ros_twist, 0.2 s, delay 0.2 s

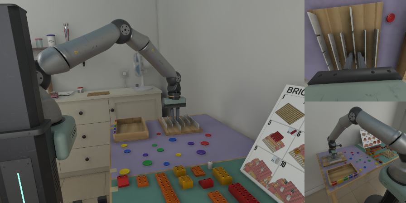R 297 -578 35, 0 0 -100, 9 100 0, 15. Base. Camera -727 -252 369, 96 -19 -21, -21 -98 -6

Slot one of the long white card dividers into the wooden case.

twist: {linear: {x: 0.000, y: 0.000, z: 0.000}, angular: {x: 0.00, y: 0.00, z: 0.00}}
gripper: {position: 0.000}
cmd_vel: {linear: {x: 0.000, y: 0.000}, angular: {z: 0.00}}
